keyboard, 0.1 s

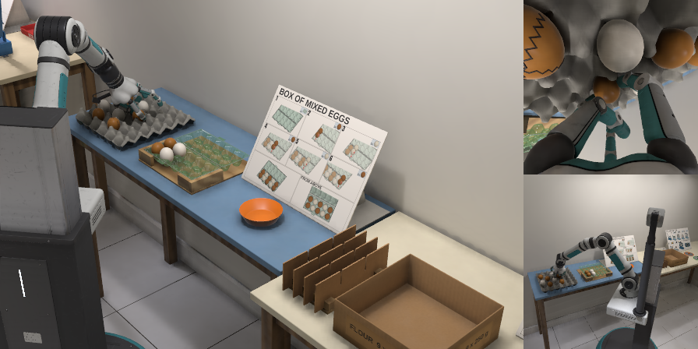R -415 1083 2329, 38 86 34, 65 -51 57, 104, tips 0 28 100, 27 -9 148, 45 61 146, -45 61 146, -26 -8 148. Base. Camera 1137, 0 50 87, 100 0 0

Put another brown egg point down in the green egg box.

> x1
